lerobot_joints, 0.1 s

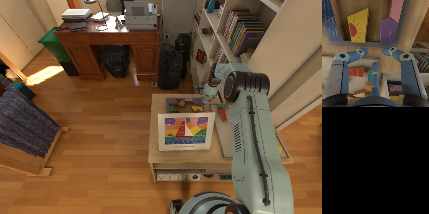R joints 10 66 53 2 57 18, 648 -109 71, -2 2 -100, 88 -48 -3, 40, tips 0 -28 146, 24 14 147, -24 14 146. Torso joints 314. Base. Camera 43 209 798, 60 -1 -80, -1 -100 0
{"j1.pos": 9.7, "j2.pos": 66.5, "j3.pos": 53.3, "j4.pos": 2.1, "j5.pos": 56.7, "j6.pos": 17.5, "grip.pos": 28, "thumb_x.pos": 0.0, "thumb_y.pos": -28.0, "thumb_z.pos": 146.4, "index_x.pos": 23.7, "index_y.pos": 13.9, "index_z.pos": 146.6, "middle_x.pos": -24.2, "middle_y.pos": 13.9, "middle_z.pos": 146.3, "t1.pos": 313.8, "forward.pos": 0.0, "left.pos": 0.0, "turn_left.pos": 0.0}

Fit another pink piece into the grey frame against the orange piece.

{"j1.pos": 14.9, "j2.pos": 63.8, "j3.pos": 59.5, "j4.pos": 2.4, "j5.pos": 53.1, "j6.pos": 26.6, "grip.pos": 28, "thumb_x.pos": 0.0, "thumb_y.pos": -28.1, "thumb_z.pos": 146.1, "index_x.pos": 23.9, "index_y.pos": 14.6, "index_z.pos": 146.0, "middle_x.pos": -24.2, "middle_y.pos": 14.5, "middle_z.pos": 146.1, "t1.pos": 313.8, "forward.pos": 0.0, "left.pos": -0.2, "turn_left.pos": 0.0}
